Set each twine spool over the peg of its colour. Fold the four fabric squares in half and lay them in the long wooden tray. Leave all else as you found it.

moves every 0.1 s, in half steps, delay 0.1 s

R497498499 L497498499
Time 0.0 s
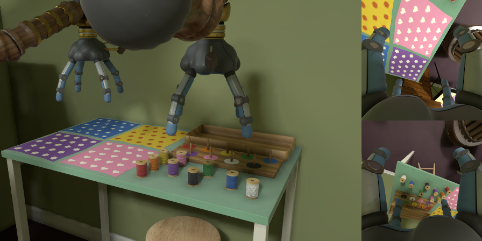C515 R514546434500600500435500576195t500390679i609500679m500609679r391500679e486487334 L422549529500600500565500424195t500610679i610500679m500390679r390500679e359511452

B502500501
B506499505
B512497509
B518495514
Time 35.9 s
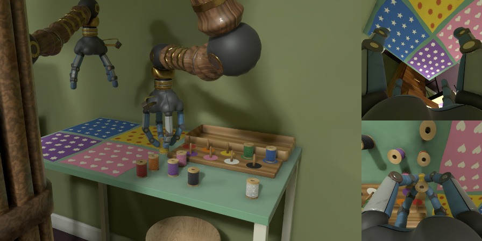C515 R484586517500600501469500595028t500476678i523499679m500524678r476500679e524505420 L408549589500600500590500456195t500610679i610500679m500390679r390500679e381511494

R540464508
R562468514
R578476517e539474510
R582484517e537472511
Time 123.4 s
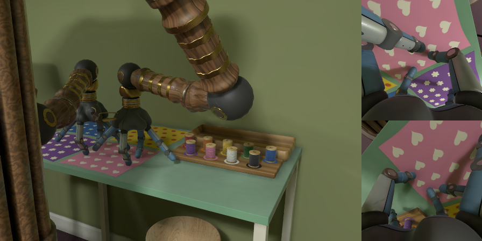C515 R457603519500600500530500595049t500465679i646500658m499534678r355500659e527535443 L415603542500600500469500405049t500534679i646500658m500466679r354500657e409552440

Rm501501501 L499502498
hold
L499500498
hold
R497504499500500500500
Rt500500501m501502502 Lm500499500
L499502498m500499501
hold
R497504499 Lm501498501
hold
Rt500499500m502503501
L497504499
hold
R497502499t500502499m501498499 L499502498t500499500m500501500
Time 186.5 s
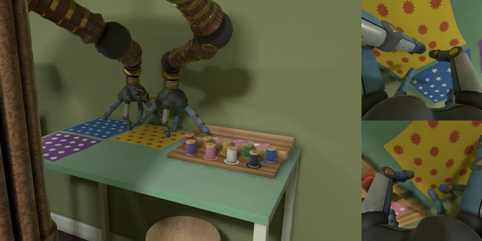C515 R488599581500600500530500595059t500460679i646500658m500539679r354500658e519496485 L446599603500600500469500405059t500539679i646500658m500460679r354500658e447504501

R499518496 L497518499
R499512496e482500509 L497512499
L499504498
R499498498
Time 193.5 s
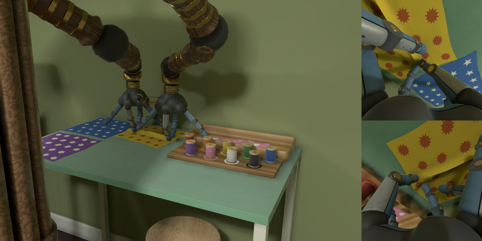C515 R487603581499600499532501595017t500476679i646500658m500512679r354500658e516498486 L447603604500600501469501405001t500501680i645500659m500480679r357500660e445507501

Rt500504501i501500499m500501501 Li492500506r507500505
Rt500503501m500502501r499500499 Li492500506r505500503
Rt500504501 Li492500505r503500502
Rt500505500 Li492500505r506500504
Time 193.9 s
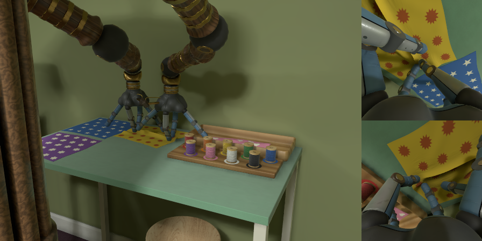C515 R487603580499600499532501595010t500481679i646500657m500511678r355500658e516498486 L447603603500600501469501405000t500500679i635500666m500480679r366500667e445506501

Rt500506500 Li493500504r508500505
Rt500506499 Li492500504r506500504
Rt500506499 Li493500504r504500502
Rt500506499 Lr503500501
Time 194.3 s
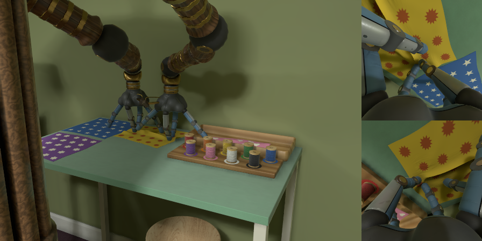C515 R487603580499600499532502595006t500486679i646500657m500512679r356500659e516498486 L447603603500600500469501405000t500500679i626500672m500480679r373500672e445506501

hold
Rt500506499 Lr503500502
Rt500505500 Lr503500502
Rt500505500
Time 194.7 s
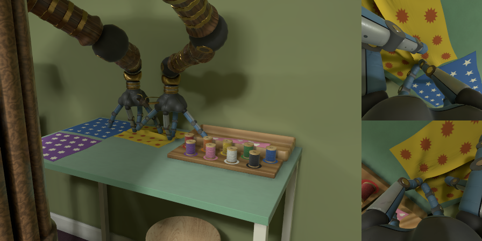C515 R487603580499600499532501595001t500491679i646500657m500512678r356500659e516498486 L447603603500600500469501405000t500500679i621500675m500480679r376500673e445506501

Rt500506500
Rt500505498i499500501m500496498 Lr501500500
R500500500t500503498
R500496500t500499499m500496499
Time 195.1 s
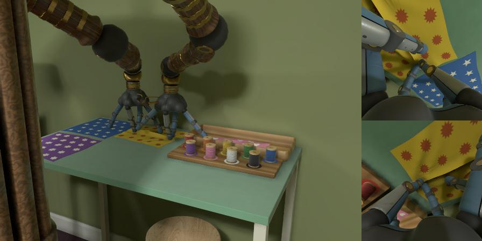C515 R487603580499600499531502595000t500495681i646500657m500513679r356500659e516498486 L447603603500600501469501405000t500500679i621500675m500480679r379500675e445506501

R500492500t500491500m500502500r498500498
R501490502t500486499m500509500
R498492501t500481499m500516500 L497500499
R497494499t500482500m500518501
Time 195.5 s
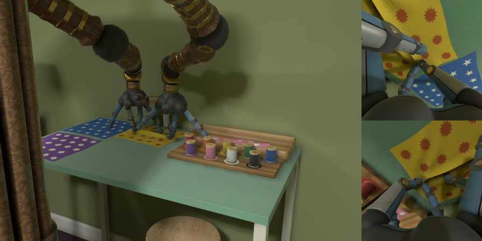C515 R487602581499600499532501595006t500487680i646500658m500513678r356500659e516497486 L447603604500600500469500405000t500500679i621500675m500480679r379500675e445506501

Rt500483500m500519501r497500497
Rt500485500m500516501
Rm500511500
hold
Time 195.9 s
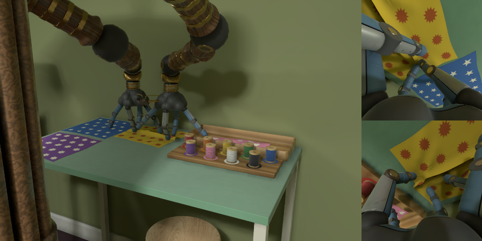C515 R487601581499600499532501595049t500466679i646500658m500534679r356500660e516497486 L447603604500600500469500405000t500500679i621500675m500480679r379500675e445506501

hold
hold
R499504498
R499510498
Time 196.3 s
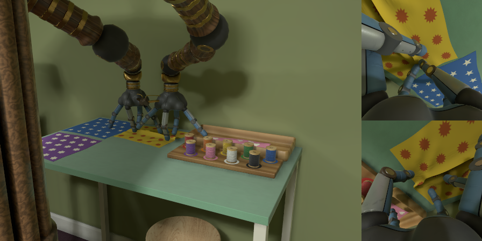C515 R487602581499600499532501595060t500460679i646500658m500540679r356500660e516497486 L447603604500600500469500405000t500500679i621500675m500480679r379500675e445506501

R499514496
R499512496
R499510496
hold
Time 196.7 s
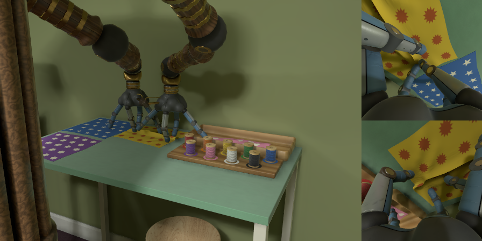C515 R487603581499600499532501595059t500461679i646500658m500540678r356500660e515498486 L447603603500600500469501405000t500500679i621500675m500481679r379500675e445506501

R499506496
hold
Rm501501501
hold
R499504496m501501502
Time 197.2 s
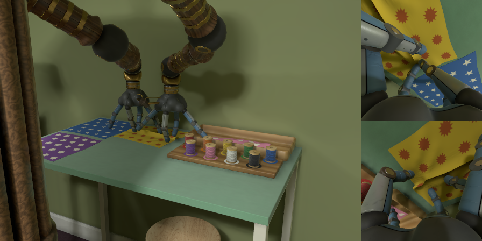C515 R487603581499600499532501595059t500460679i646500658m500539678r356500660e515498486 L447603604500600500469501405000t500500679i621500675m500480679r379500675e445506502

hold
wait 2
Rt500502500m501500501r498500498
R499506496t500506500m500495501
R499508496m500495500
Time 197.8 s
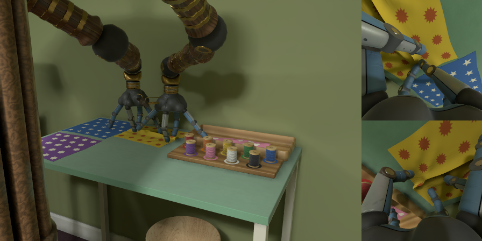C515 R487603581500600500532500595059t500460679i646500658m500539679r357500660e515498486 L447603604500600500469501405000t500500679i621500675m500480679r379500675e445506502

Rt500506500m500495500
Rt500506500m500494500
Rt500506500
Rt500507499m500494499
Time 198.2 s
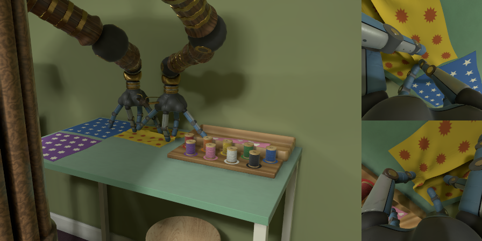C515 R487603581500600500532500595051t500465680i646500658m500536679r357500661e515498486 L447603604500600500469501405000t500500679i621500675m500480679r379500675e445506502

Rt500507499m500494499
R498506494t500507499m500494500
Rt500506500
Rt500505500m500495500
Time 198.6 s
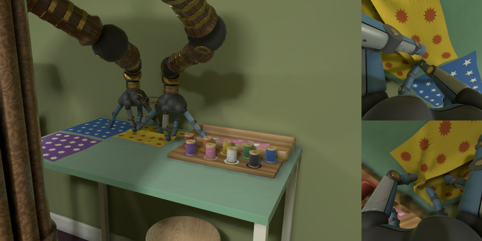C515 R487603581499600500532500595037t500474679i646500658m499531679r357500661e515498486 L447603604500600500469500405000t500500679i621500675m500480679r379500675e445506502

R500506494t500505500m501494500
Rt500506500
Rt500506500m500494500
Rt500506500m500494500
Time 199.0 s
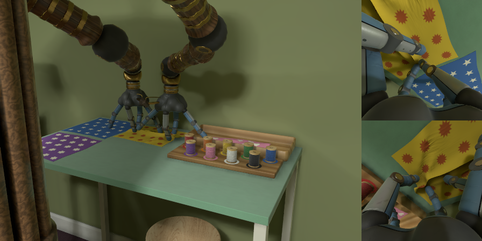C515 R487603581500600500532500595029t500479679i646500658m500527679r357500661e515498486 L447603604500600500469501405000t500500679i621500675m500480679r379500675e445506501

Rt500506499m500494499
Rt500506499m500494499
Rt500506500m500494500
Rt500505500m500495500
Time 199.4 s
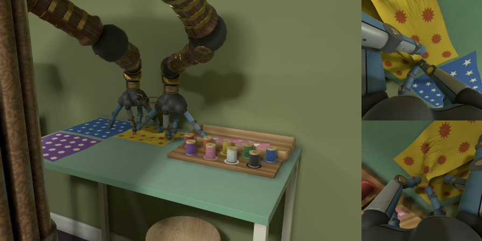C515 R487603581499600500532500595017t500486679i646500658m500522679r357500661e515498486 L447603604500600500469501405000t500500679i621500675m500480679r379500675e445506501

Rt500505500m500495500
Rt500506499m500494499
Rt500506500m500494500
Rt500506501m500495500
